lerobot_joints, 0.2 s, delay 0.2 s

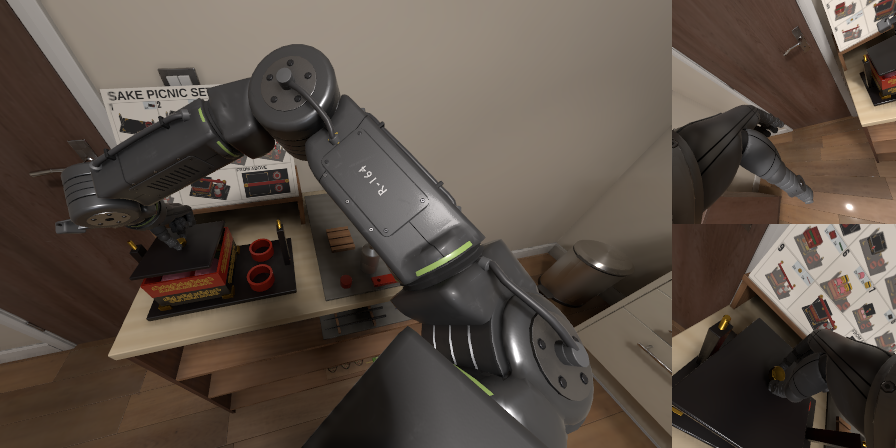R joints 120 6 -125 82 90 -73 102, 589 -29 973, -5 -1 -100, 86 -50 -4, 8, tips 13 25 105, 13 54 106, 5 37 53, -9 36 47, -18 35 43. L joints 9 117 19 115 108 -70 33, 429 343 1162, 0 0 -100, -100 0 0, 81, tips 13 10 103, 18 -89 104, 3 -90 105, -11 -90 102, -24 -88 86. Torso joints 654. Base. Head -42 43. Camera 115 -54 1330, 54 -50 -68, -67 -74 0
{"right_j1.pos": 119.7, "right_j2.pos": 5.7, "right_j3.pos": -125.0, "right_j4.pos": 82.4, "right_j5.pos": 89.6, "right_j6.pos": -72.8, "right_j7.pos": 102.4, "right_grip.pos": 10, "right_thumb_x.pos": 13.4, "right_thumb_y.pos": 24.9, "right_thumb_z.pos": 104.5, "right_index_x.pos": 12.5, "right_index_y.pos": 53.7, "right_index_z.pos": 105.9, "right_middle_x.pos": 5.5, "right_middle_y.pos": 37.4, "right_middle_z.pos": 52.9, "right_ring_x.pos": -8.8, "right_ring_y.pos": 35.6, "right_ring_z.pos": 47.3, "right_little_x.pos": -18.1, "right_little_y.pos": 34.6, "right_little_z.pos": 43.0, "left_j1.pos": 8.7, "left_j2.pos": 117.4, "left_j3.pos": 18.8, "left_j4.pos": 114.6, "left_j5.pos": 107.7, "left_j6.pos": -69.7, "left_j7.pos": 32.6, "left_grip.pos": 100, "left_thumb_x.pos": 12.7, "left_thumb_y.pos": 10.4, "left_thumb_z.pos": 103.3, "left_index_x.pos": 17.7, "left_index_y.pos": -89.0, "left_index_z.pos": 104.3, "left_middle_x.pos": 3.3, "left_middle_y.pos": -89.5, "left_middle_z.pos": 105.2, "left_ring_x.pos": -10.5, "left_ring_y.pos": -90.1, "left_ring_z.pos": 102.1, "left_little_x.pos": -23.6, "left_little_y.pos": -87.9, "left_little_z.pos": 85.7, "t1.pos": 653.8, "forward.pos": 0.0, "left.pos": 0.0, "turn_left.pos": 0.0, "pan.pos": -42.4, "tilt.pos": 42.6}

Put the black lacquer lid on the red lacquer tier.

{"right_j1.pos": 119.0, "right_j2.pos": 5.4, "right_j3.pos": -125.1, "right_j4.pos": 82.2, "right_j5.pos": 89.2, "right_j6.pos": -72.6, "right_j7.pos": 102.8, "right_grip.pos": 0, "right_thumb_x.pos": 13.4, "right_thumb_y.pos": 33.0, "right_thumb_z.pos": 102.5, "right_index_x.pos": 13.6, "right_index_y.pos": 44.5, "right_index_z.pos": 103.5, "right_middle_x.pos": 5.4, "right_middle_y.pos": 36.9, "right_middle_z.pos": 53.7, "right_ring_x.pos": -8.5, "right_ring_y.pos": 35.4, "right_ring_z.pos": 47.5, "right_little_x.pos": -17.7, "right_little_y.pos": 34.6, "right_little_z.pos": 43.0, "left_j1.pos": 8.7, "left_j2.pos": 117.3, "left_j3.pos": 18.7, "left_j4.pos": 114.6, "left_j5.pos": 107.7, "left_j6.pos": -69.7, "left_j7.pos": 32.5, "left_grip.pos": 100, "left_thumb_x.pos": 12.7, "left_thumb_y.pos": 10.3, "left_thumb_z.pos": 103.3, "left_index_x.pos": 17.8, "left_index_y.pos": -89.0, "left_index_z.pos": 104.3, "left_middle_x.pos": 3.3, "left_middle_y.pos": -89.5, "left_middle_z.pos": 105.2, "left_ring_x.pos": -10.6, "left_ring_y.pos": -90.1, "left_ring_z.pos": 102.1, "left_little_x.pos": -23.7, "left_little_y.pos": -87.9, "left_little_z.pos": 85.7, "t1.pos": 653.8, "forward.pos": 0.0, "left.pos": 0.0, "turn_left.pos": 0.0, "pan.pos": -42.3, "tilt.pos": 42.6}
